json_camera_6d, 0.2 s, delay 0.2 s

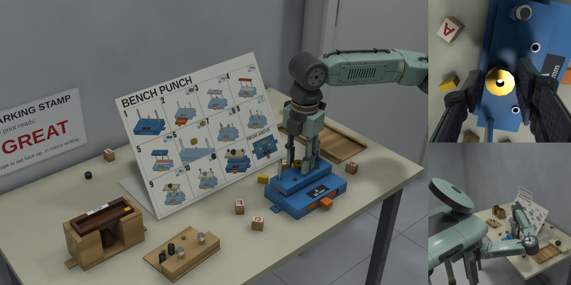R 210 46 1326, 1 83 55, 76 35 -54, 37. Base. Camera 1657, -1 -83 -55
{"arm": {"position": [0.210, 0.046, 1.326], "rotation": [0.650, -0.423, 0.632, 0.760, 0.354, -0.545], "gripper": 0.037}, "base": [0.000, 0.000, 0.000]}

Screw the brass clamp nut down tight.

{"arm": {"position": [0.209, 0.045, 1.325], "rotation": [-0.246, -0.533, 0.810, 0.969, -0.141, 0.201], "gripper": 0.037}, "base": [0.000, 0.000, 0.000]}
